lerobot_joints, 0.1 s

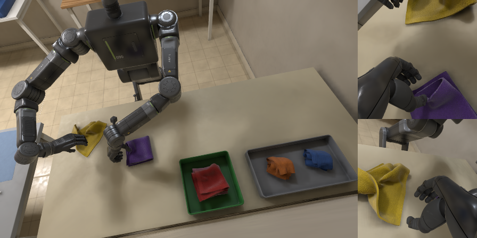R joints 65 53 -67 71 113 -104 -113, 415 -341 107, -6 5 -100, -66 75 8, 46, tips 15 16 124, 21 77 125, 4 78 125, -13 78 122, -28 80 109. L joints 74 -3 -89 60 81 -65 -22, 467 -119 47, -3 31 -95, -10 94 31, 34, tips 15 -22 124, 21 -71 125, 4 -71 125, -13 -71 122, -27 -73 110. Torso joints 325. Base. Camera 824 210 910, -50 -2 -87, 14 99 -10
{"right_j1.pos": 65.0, "right_j2.pos": 53.4, "right_j3.pos": -67.2, "right_j4.pos": 70.8, "right_j5.pos": 112.5, "right_j6.pos": -104.4, "right_j7.pos": -112.8, "right_grip.pos": 48, "right_thumb_x.pos": 14.7, "right_thumb_y.pos": 16.1, "right_thumb_z.pos": 124.2, "right_index_x.pos": 20.9, "right_index_y.pos": 77.2, "right_index_z.pos": 125.0, "right_middle_x.pos": 3.8, "right_middle_y.pos": 77.8, "right_middle_z.pos": 125.2, "right_ring_x.pos": -12.7, "right_ring_y.pos": 78.0, "right_ring_z.pos": 121.8, "right_little_x.pos": -27.9, "right_little_y.pos": 79.9, "right_little_z.pos": 109.2, "left_j1.pos": 73.7, "left_j2.pos": -3.4, "left_j3.pos": -89.1, "left_j4.pos": 59.6, "left_j5.pos": 80.8, "left_j6.pos": -65.3, "left_j7.pos": -22.0, "left_grip.pos": 35, "left_thumb_x.pos": 14.9, "left_thumb_y.pos": -22.3, "left_thumb_z.pos": 124.3, "left_index_x.pos": 21.1, "left_index_y.pos": -71.2, "left_index_z.pos": 125.5, "left_middle_x.pos": 4.1, "left_middle_y.pos": -70.6, "left_middle_z.pos": 125.0, "left_ring_x.pos": -12.5, "left_ring_y.pos": -71.3, "left_ring_z.pos": 121.7, "left_little_x.pos": -27.3, "left_little_y.pos": -73.2, "left_little_z.pos": 109.6, "t1.pos": 325.1, "forward.pos": 0.0, "left.pos": 0.0, "turn_left.pos": 0.0}

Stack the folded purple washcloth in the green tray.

{"right_j1.pos": 65.0, "right_j2.pos": 53.4, "right_j3.pos": -67.2, "right_j4.pos": 70.8, "right_j5.pos": 112.5, "right_j6.pos": -104.4, "right_j7.pos": -112.7, "right_grip.pos": 49, "right_thumb_x.pos": 14.8, "right_thumb_y.pos": 16.8, "right_thumb_z.pos": 124.2, "right_index_x.pos": 20.8, "right_index_y.pos": 76.4, "right_index_z.pos": 125.0, "right_middle_x.pos": 3.8, "right_middle_y.pos": 78.1, "right_middle_z.pos": 125.1, "right_ring_x.pos": -12.7, "right_ring_y.pos": 78.2, "right_ring_z.pos": 121.8, "right_little_x.pos": -27.9, "right_little_y.pos": 80.1, "right_little_z.pos": 109.2, "left_j1.pos": 72.8, "left_j2.pos": -2.0, "left_j3.pos": -87.1, "left_j4.pos": 61.7, "left_j5.pos": 80.9, "left_j6.pos": -62.1, "left_j7.pos": -22.4, "left_grip.pos": 37, "left_thumb_x.pos": 15.0, "left_thumb_y.pos": -20.7, "left_thumb_z.pos": 124.3, "left_index_x.pos": 21.2, "left_index_y.pos": -72.7, "left_index_z.pos": 125.5, "left_middle_x.pos": 4.1, "left_middle_y.pos": -72.1, "left_middle_z.pos": 125.1, "left_ring_x.pos": -12.5, "left_ring_y.pos": -72.9, "left_ring_z.pos": 121.7, "left_little_x.pos": -27.3, "left_little_y.pos": -74.8, "left_little_z.pos": 109.6, "t1.pos": 325.1, "forward.pos": 0.0, "left.pos": 0.0, "turn_left.pos": 0.0}
